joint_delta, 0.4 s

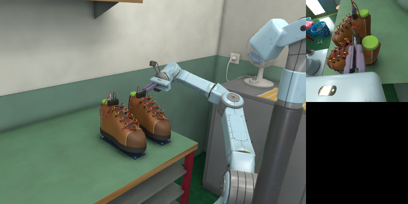R joints -122 -70 -83 67 -32 99 77, 605 -84 196, -1 96 -27, 100 1 0, 5. Torso joints 340. Base. Camera -193 708 563, 64 -68 -36, -71 -70 5

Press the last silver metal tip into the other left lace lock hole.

R498596475478422529476495 B500500500
